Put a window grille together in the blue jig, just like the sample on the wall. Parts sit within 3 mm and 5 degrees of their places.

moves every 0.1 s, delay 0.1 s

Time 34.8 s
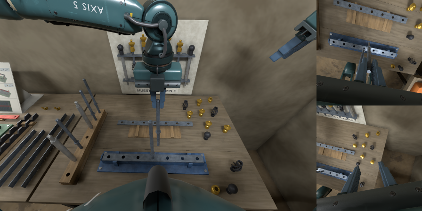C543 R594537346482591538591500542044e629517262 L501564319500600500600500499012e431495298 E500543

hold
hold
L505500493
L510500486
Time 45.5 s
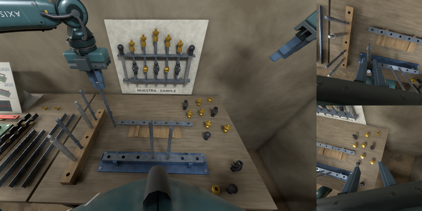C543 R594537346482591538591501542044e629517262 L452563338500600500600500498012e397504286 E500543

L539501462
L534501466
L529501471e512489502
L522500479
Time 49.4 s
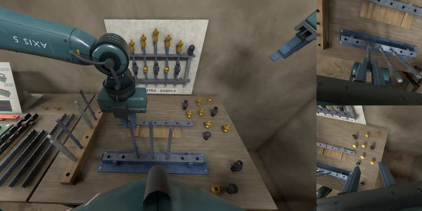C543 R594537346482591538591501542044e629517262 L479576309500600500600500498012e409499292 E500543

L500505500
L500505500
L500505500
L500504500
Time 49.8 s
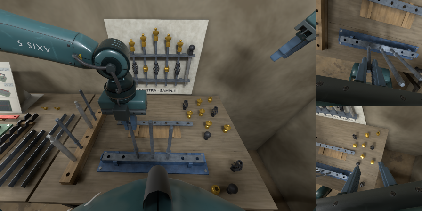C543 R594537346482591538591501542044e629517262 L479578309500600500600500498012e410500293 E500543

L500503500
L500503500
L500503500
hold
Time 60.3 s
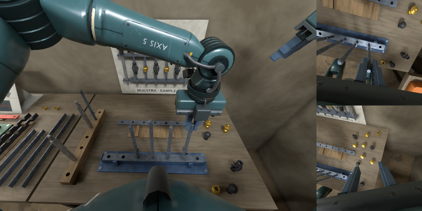C543 R594537346482591538591501542044e629517262 L525577308500600500600500498012e454502303 E500543

L500505500
L500504500
L500504500
L500505500
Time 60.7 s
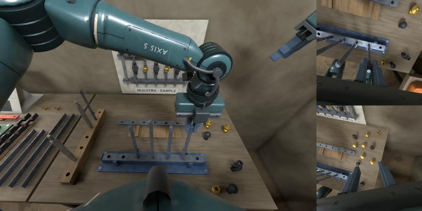C543 R594537346482591538591501542044e628517262 L525580308500600500600500498012e454503303 E500543

L500505500
L500505500
L500505500
L500505500
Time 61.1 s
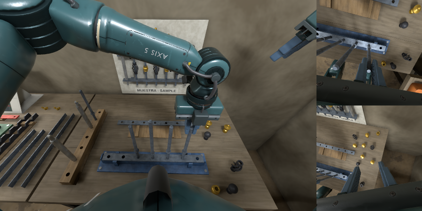C543 R594537346482591538591501542044e628517262 L525582308500600500600500498012e454505304 E500543

L500504500
L500504500
L500504500
L500505500
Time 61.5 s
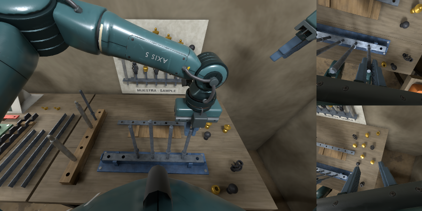C543 R594537346482591538591501542044e628517262 L525584308500600500600500498012e455506304 E500543

L500504500
L500504500
L500503500
hold
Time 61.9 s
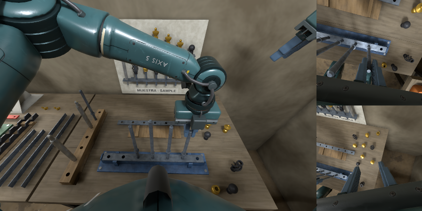C543 R594537346482591538591500542044e629517262 L525586308500600500600500498012e455506305 E500543

hold
L500500500
hold
hold
hold
L500499500
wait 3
L500499500500500500515
L500500500
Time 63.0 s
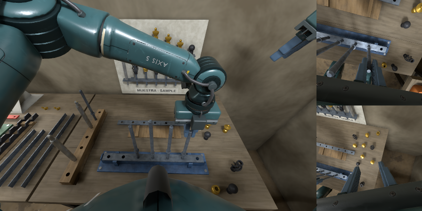C543 R594537346482591538591501542044e628517262 L525586308500600500600500498017e455506304 E500543

hold
hold
hold
L500495500
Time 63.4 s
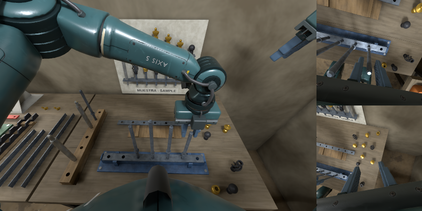C543 R594537346482591538591501542044e629517262 L525586308500600500600500498027e455506304 E500543

L500487500
L496476502
L491466504
L477471511
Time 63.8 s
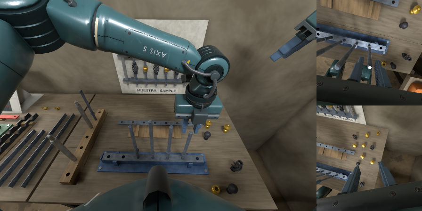C543 R594537346482591538591501542044e628517262 L524577309500600500600500498027e452502303 E500543

L462486519
L451498525500500500500
L448502526
L448502525
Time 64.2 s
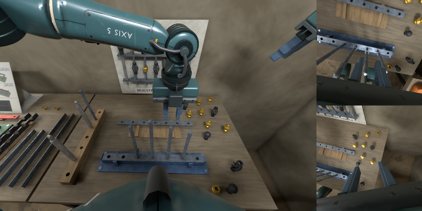C543 R594537346482591538591501542044e629517262 L505573318500600500600500498027e434502302 E500543

L448501525
L449501525
L449501525
L448501525e464505487
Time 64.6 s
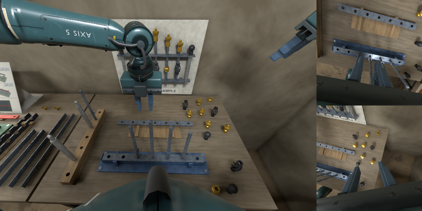C543 R594537346482591538591501542044e629517262 L483574328500600500600500498027e416505299 E500543

L448501525
L449501526501500500500
L448501526
L449501525
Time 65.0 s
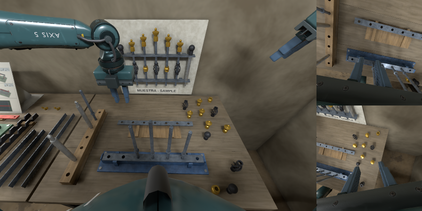C543 R594537346482591538591501542044e629517262 L461574339501600500600499498027e402509293 E500543

L449501525
L449501525
L449501525e487507492
L449501525e491505494
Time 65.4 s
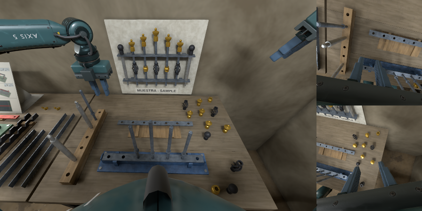C543 R594537346482591538591501542044e629517262 L439575349501600500600499498027e395513289 E500543

L449501525
L452501523
L458501521
L468500516
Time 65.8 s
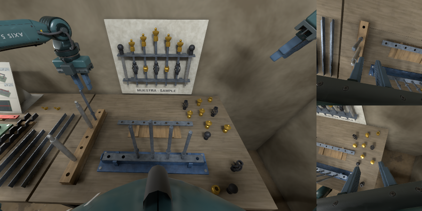C543 R594537346482591538591500542044e629517262 L419575358501600500600499498027e393516288 E500543

L478500511
L487500507
hold
hold
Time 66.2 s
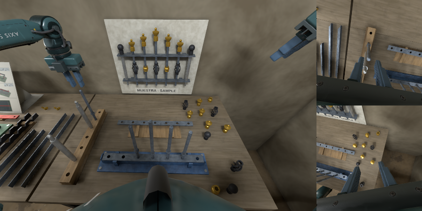C543 R594537346482591538591500542044e629517262 L413575362501600500600499498027e393517289 E500543

hold
hold
L500507500
L500515500
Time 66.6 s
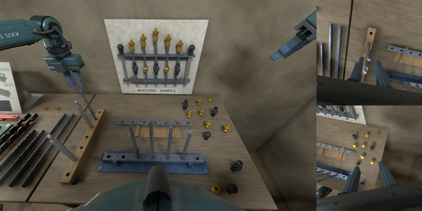C543 R594537346482591538591501542044e628517262 L413576362500600500600500498027e393518289 E500543

L499522500
L499523500
L500521500
L500514500
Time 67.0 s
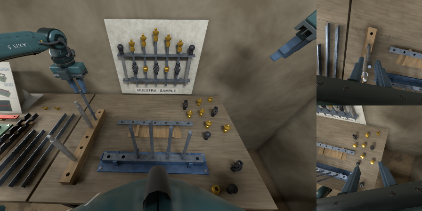C543 R594537346482591538591501542044e629517262 L412585362500600500600500498027e392521290 E500543

L500507500
L500502500
hold
hold
L500500500500499500474
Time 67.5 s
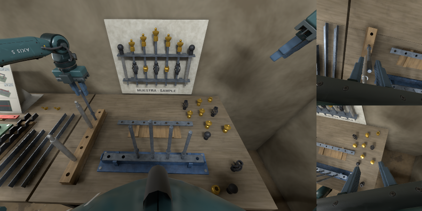C543 R594537346482591538591501542044e628517262 L412587362500600500600500498027e392522290 E500543

hold
L500500500500500500500
hold
hold
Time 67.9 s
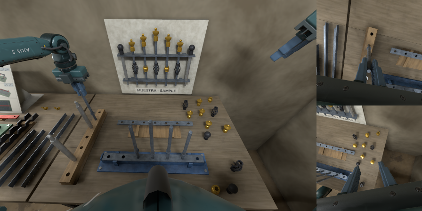C543 R594537346482591538591501542044e629517262 L412587362500600500600500499012e392522290 E500543

hold
L500495500
L500485500
L501472500
L502459498e502481495
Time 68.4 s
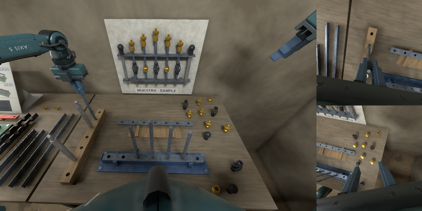C543 R594537346482591538591501542044e629517262 L413582361500600500600500499012e392520290 E500543

L510459490
L523469477
L533483466
L538493462
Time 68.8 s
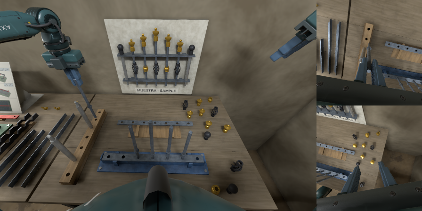C543 R594537346482591538591501542044e629517262 L421569353500600500600500499012e390513285 E500543

L540500460
L541503459
L541503459e499492494
L541502459500500500500
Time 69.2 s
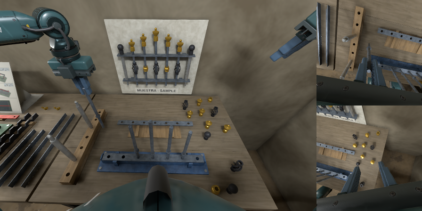C543 R594537346482591538591501542044e629517262 L438569337500600501600500499012e388511281 E500543

L538502462
L535502466
L528501473
L519501482
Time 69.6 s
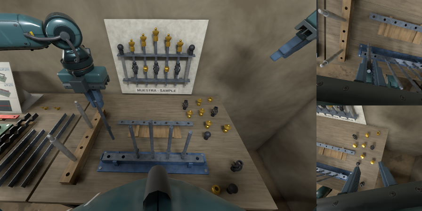C543 R594537346482591538591501542044e628517262 L453570323500600501600500499012e390507281 E500543

L511501489
hold
L501499499
hold
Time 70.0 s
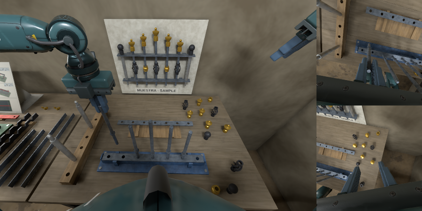C543 R594537346482591538591500542044e628517262 L455570320500600500600500499012e391507282 E500543

hold
L505500494
L510500486
L516500479
L519501476e509491503
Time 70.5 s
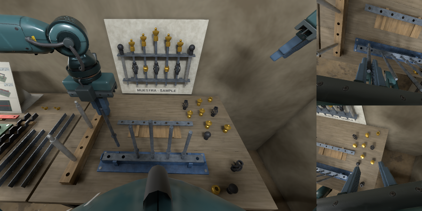C543 R594537346482591538591500542044e629517262 L459570315500600501600500499012e392506283 E500543

L515506480
L508509487
L503509494
L501506497
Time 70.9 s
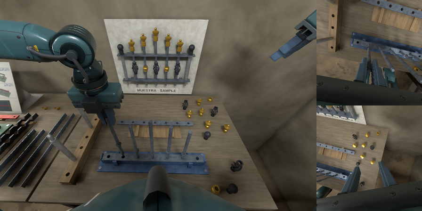C543 R594537346482591538591501542044e628517262 L464573309500600501600500499012e394504284 E500543

hold
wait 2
L500500500
L499501499
L499502498
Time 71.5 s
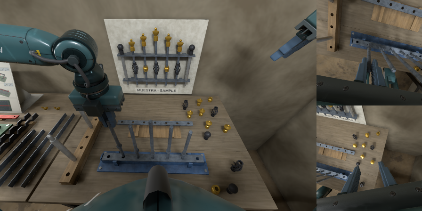C543 R594537346482591538591501542044e628517262 L464574308500600501600500499012e394505284 E500543

L499503498
L500504499
L500504499
L500504499
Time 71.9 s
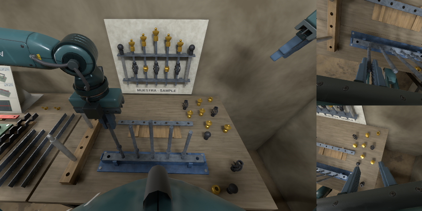C543 R594537346482591538591501542044e628517262 L463576308500600501600500499012e394506284 E500543

L500504500
L500505500
L500505500
L500505500
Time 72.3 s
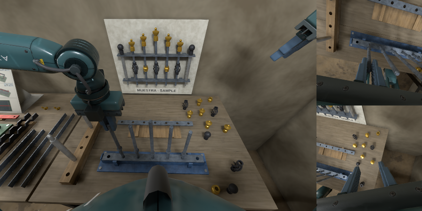C543 R594537346482591538591501542044e628517262 L463578308500600501600500499012e394507285 E500543

L500505500
L500505500
L500504500
L500504500
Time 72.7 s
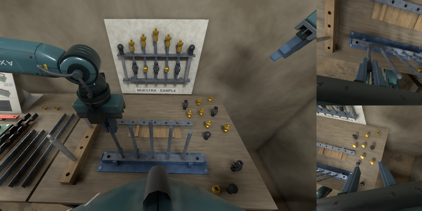C543 R594537346482591538591501542044e628517262 L463581308500600501600500499012e394508286 E500543

L500505500
L500505500
L500505500
L500505500
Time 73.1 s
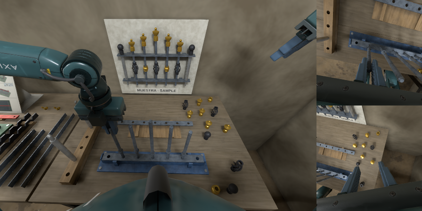C543 R594537346482591538591501542044e628517262 L463583308500600501600500499012e394509286 E500543

L500504500
L500504500
L500504500
L500504500
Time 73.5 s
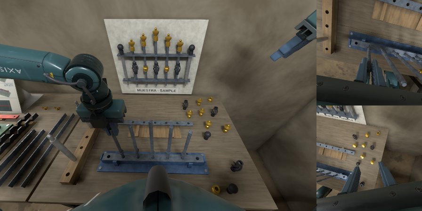C543 R594537346482591538591501542044e628517262 L463585308500600501600500499012e394509287 E500543

L500503500
L500502500
hold
hold
L500499500
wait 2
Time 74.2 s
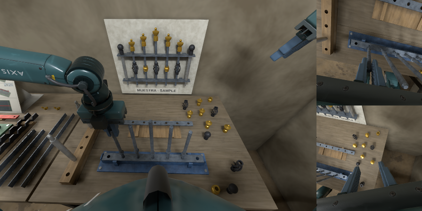C543 R594537346482591538591501542044e628517262 L463586308500600501600500499012e394510287 E500543

hold
L500500500500500500515
hold
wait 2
L500498500
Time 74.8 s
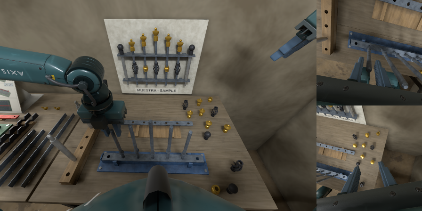C543 R594537346482591538591501542044e628517262 L463586308500600501600500499027e394510287 E500543

L500491500
L500482500
L498471500
L490469500
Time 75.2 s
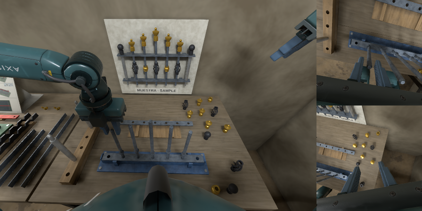C543 R594537346482591538591501542044e628517262 L463581308500600501600500499027e393507285 E500543

L472479500
L457490499
L450497499e466516463
L449499500500499501500
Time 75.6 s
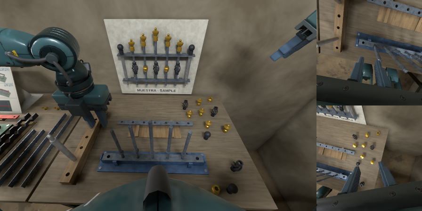C543 R594537346482591538591501542044e629517262 L451573308500600501600500499027e382511272 E500543

L449500500
L449501499500500501500
L449504499
L454507498
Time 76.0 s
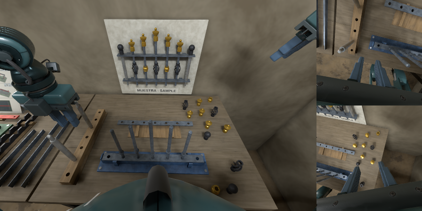C543 R594537346482591538591501542044e629517262 L429573307500600500600500499027e371522256 E500543

L462511498
L470512498
L480511498
L488508499
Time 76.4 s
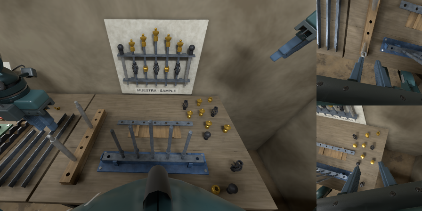C543 R594537346482591538591501542044e629517262 L414577306500600500600500499027e368530247 E500543

hold
hold
L500500500
hold
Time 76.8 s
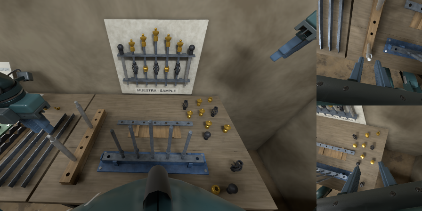C543 R594537346482591538591501542044e628517262 L412579306500600500600500499027e367531246 E500543

L500503500500500500507
L500512500
L500522500
L500531500
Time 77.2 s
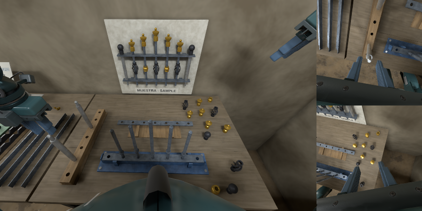C543 R594537346482591538591501542044e628517262 L412584306500600500600500499034e367532246 E500543

L500533500
L499527500
L500517500
hold
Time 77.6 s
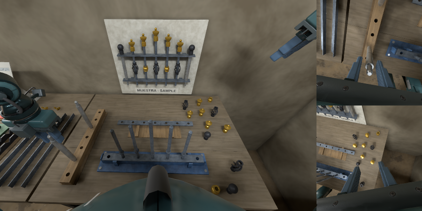C543 R594537346482591538591500542044e629517262 L412595306500600500600500499034e367534246 E500543

L500501500
hold
hold
L500500500500500500467
hold
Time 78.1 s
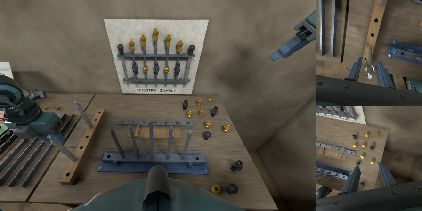C543 R594537346482591538591501542044e629517262 L412595306500600500600500499034e367534246 E500543

hold
hold
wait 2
L500497500
L500489500
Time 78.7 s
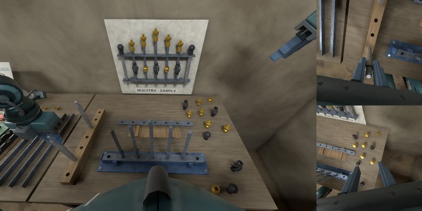C543 R594537346482591538591501542044e628517262 L412595306500600500600500499019e367534245 E500543

L501477501
L501464500
L508458502
L523463507
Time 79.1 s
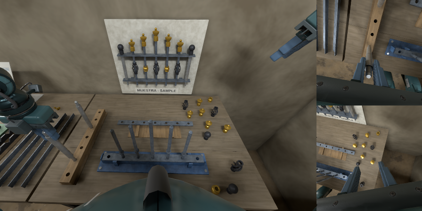C543 R594537346482591538591501542044e629517262 L412585306500600500600500499019e368532246 E500543

L537474512
L546487515e516471541
L551495516e522470545
L552499516e527473546
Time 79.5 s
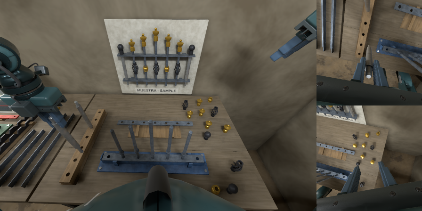C543 R594537346482591538591500542044e629517262 L428576311499600500600501499019e374520263 E500543

L552499515e531477545
L553499514e534481543
L553499512e537484540
L554500508e539486537
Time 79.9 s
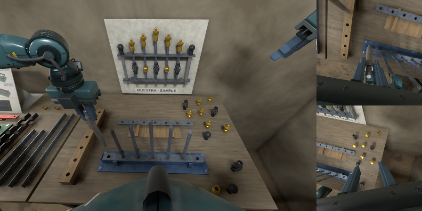C543 R594536346482591538591500542044e628517262 L450576317499600500600501499019e388512282 E500543

L554500505e541488534
L554500502e543489530
L554500500e545492527
L554500499e546494524
